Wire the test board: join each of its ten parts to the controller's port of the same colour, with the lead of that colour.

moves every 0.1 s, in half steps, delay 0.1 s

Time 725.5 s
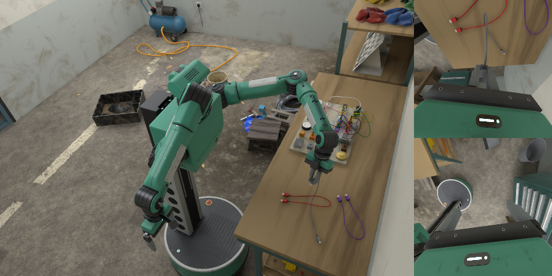C543 R424769412500600500451500413110e464677488 L577807493478596481565500424015e575744595

L480376541520544468500e470412492
L487374528518546467500e465416488
L494376520515546466500e464424490
L503388521511546464500e466432498
L511406523508548461500e471444514
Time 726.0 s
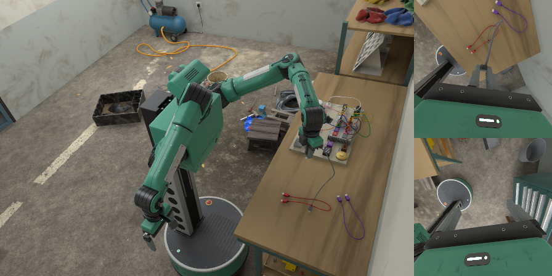C543 R424769412500600500451500413110e464677488 L573775502504600502529501404015e567721595

L520430533504550458500e481460535
L531454541500550458500e491476560
L539482550495552456500
L543502553493550457500
L541514549491546462500
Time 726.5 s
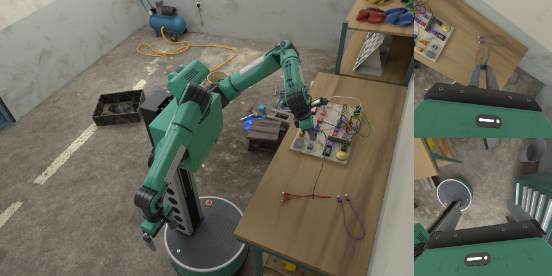C543 R424769412500600500451500413110e464677488 L580759511541591493483500401015e563712608

L536520543491538471500
L529538537492528479500
L522560532493520486500e510546562
L517584527494510492500e512546543
L516600528e515550531
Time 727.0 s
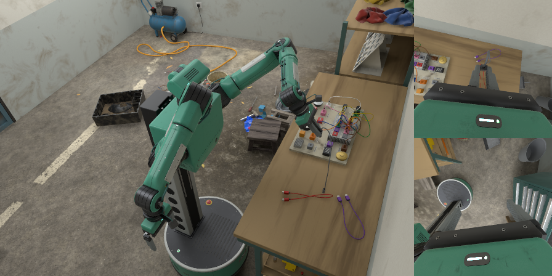C543 R424769412500600500451500413110e464677488 L589768522556577471453501412015e566722630

L525600543500500500500e512556539
L538592562e503558558
L553568583e491556578
L562546597e478550593
L567530603e469546592
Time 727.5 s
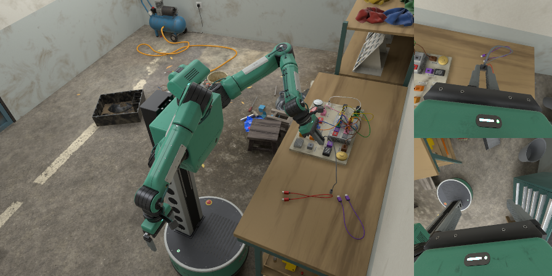C543 R424769412500600500451500413110e464677488 L598793535557576469452501413015e567736645

L569526602e464542586
L569524602e461538576
L571524601
L571522601
L569524602
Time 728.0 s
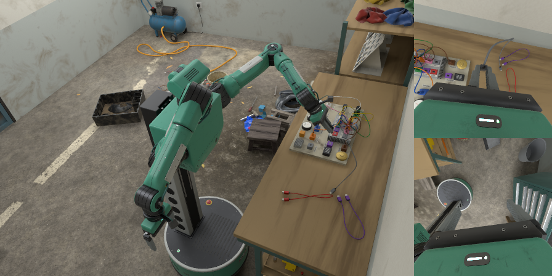C543 R424769412500600500451500413110e464677488 L617800562556577469451500413015e557748667

L569524602e467528542
L569524602e469522537
L568524601e473518531
L567528599
L562546592
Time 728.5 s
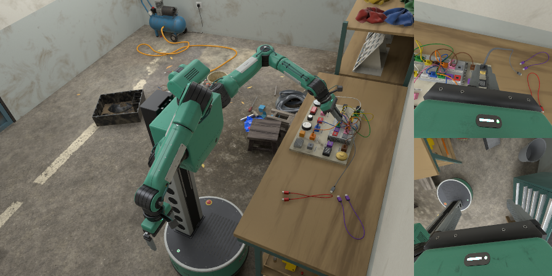C543 R424769412500600500451500413110e464678488 L636808590556577469451500413015e548755679

L554566581
L537592555
L519608531e515512486
L505608511e522514481
L498596501e522522481
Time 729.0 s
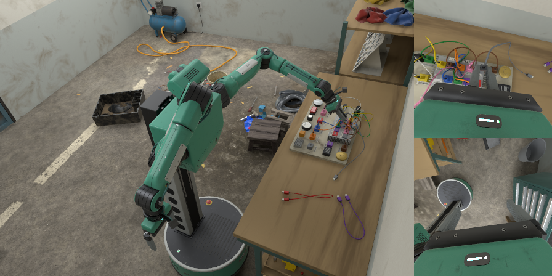C543 R424769412500600500451500413110e464678488 L649829608556577469452500413015e547760680

L495576498
L496554500
L497526499
hold
hold
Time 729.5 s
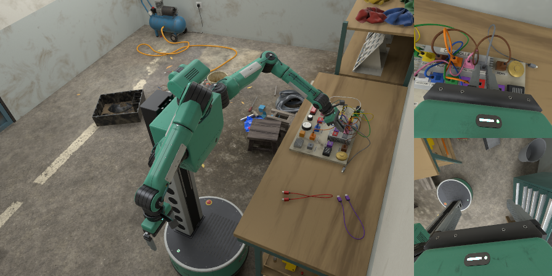C543 R424769412500600500451500413110e464678488 L649847608556577469451501413015e551764677

hold
hold
L513504481
L527512465
L520518468
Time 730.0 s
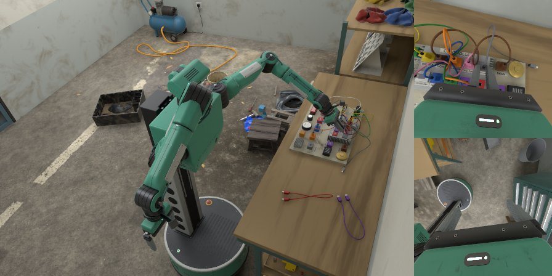C543 R424769412500600500451500413110e464678488 L650848607556577469452500413015e552764675

L506518488
L495512509
L492504520
L491498528
L491498528
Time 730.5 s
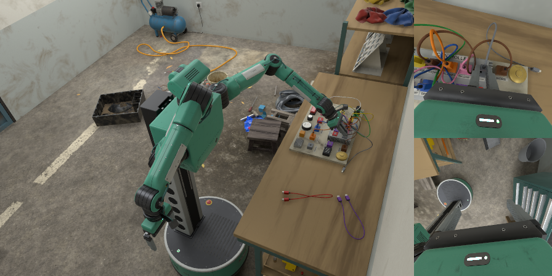C543 R424769412500600500451500413110e464677488 L653852605556577469452501413015e556766672

L493498519
hold
L499496489
L501496479
L500496482
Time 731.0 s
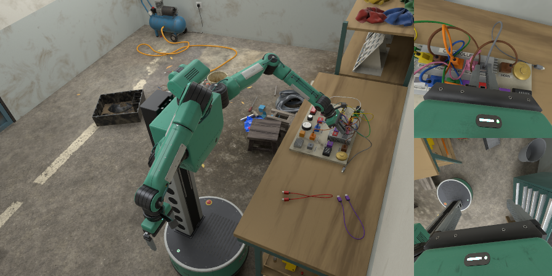C543 R424769412500600500451500413110e464678488 L652852609556577469452500413015e554766674

L498498492
L497506499
L496512502e509496491
L497510499e508498489
hold
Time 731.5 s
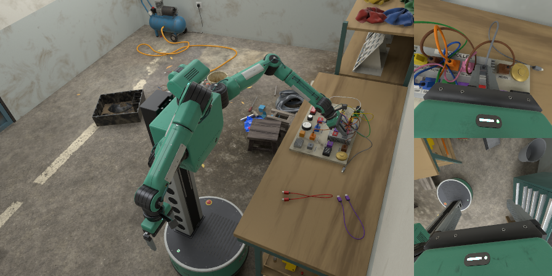C543 R424769412500600500451500413110e464677488 L652853607557576469452501413015e555766672

hold
L497506499
hold
L497512499
L497518499
L497524499
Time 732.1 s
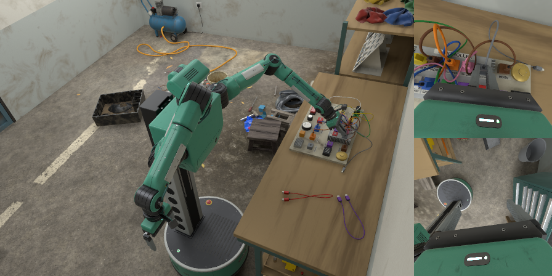C543 R424769412500600500451500413110e464678488 L652854607557576469452501412015e556766672

L497530499
L497530499
hold
L497522499
hold
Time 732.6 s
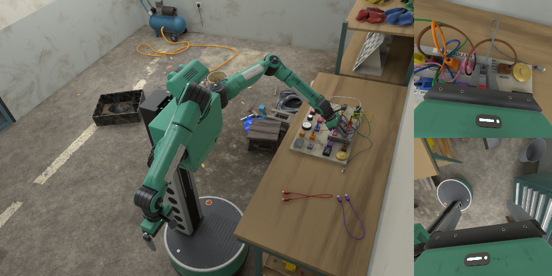C543 R424769412500600500451500413110e465678488 L652855607558575469452501412015e556767671

L497520499
L497510499
L497500499502500504510
L497498499501500502509
hold
L494492501
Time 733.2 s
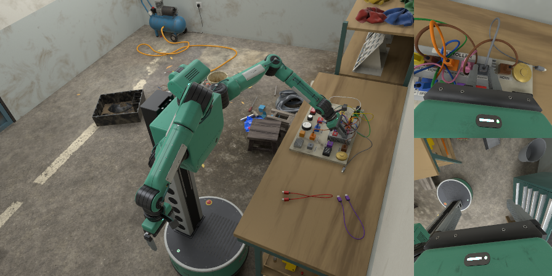C543 R425769412500600500451500413110e464678488 L653856606557576469452501413024e556767671

L492488502
L487482504
L479470508
L475442512
L473412513502498504500
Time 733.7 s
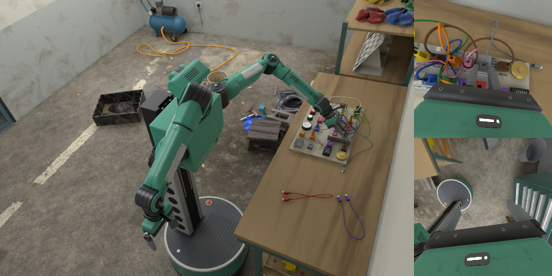C543 R424769412500600500451500413110e464678488 L650851608557576469452501412024e553766674

L477388509509488518500e485470514
L486378498516476532500e513460485
L491392480516462543500e543452451
L489422463516452548503e564450421
L487456440510446544500e570454405
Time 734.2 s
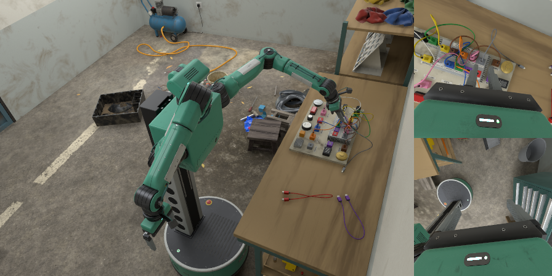C543 R424769412500600500451500413110e464677487 L646824608541590488471500404024e552758676

L483486424506440539500e569466394
L480502416501438535500e564480392
L480504412498438534500e555486392
L483506413493438532500
L485506412489436532500
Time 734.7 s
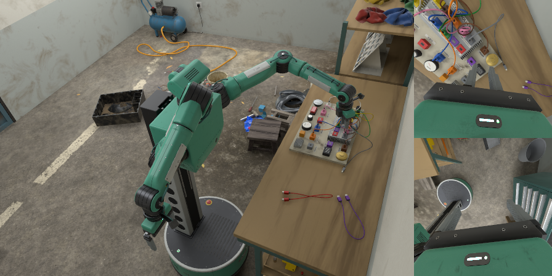C543 R424769412500600500451500413110e464677488 L642821587509600504526501403027e568750650

L484508415485438529500
L486506416482438527503
L487510417476438525500e516522450
L487520422474440524500
L490550432470444521500
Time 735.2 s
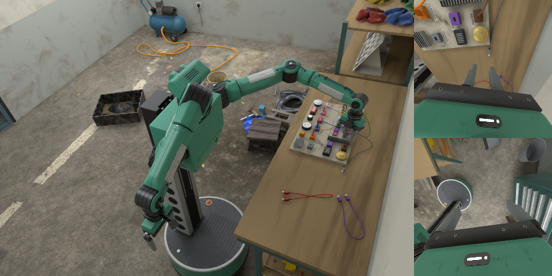C543 R424769412500600500451500413110e464677488 L639825565486598485574501433030e575754632

L492582446469448519500
L495610471470460516500
L499622489472474511500e498580501
L499616498477484507500
L498596501482488504500
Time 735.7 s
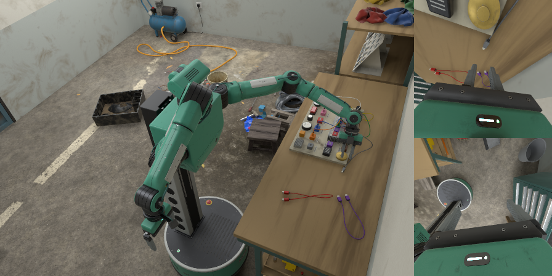C543 R424769412500600500451500413110e464677488 L638850555481587455593502464030e575770631

L496574502486490502500
L496552502490492503500
L498528501
hold
hold
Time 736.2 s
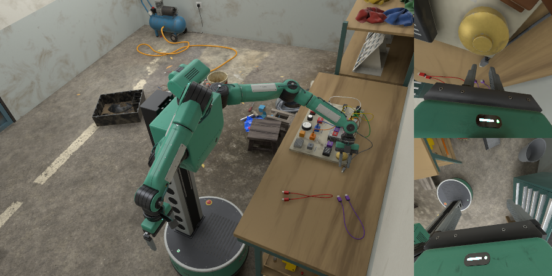C543 R424769412500600500451500413110e464677488 L638866555482582446595502470030e574783630

hold
L498500501497512499500
L498504501496524500500
L497508499496530502500
L499508498496528502500
L497512499498518501500
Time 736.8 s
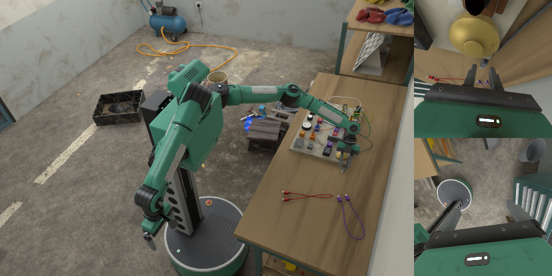C543 R424769412500600500451500413110e464677488 L638867555474581447590501457030e575787623

L496516502
L496510502500502500500
hold
hold
L496498502500500500481
